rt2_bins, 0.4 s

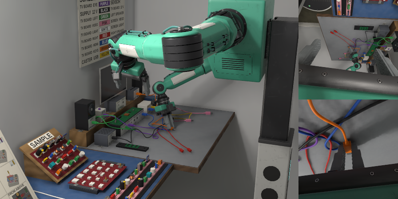R 433 -323 18, -37 16 -91, -38 -93 -1, 14. L 377 306 389, 3 -51 -86, 99 -10 10, 110. Base. Camera -226 1705 803, 34 -89 -29, -93 -36 1

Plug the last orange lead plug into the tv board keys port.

0 130 128 147 128 128 104 255 128 128 128 128 128 128 0 128 128 128
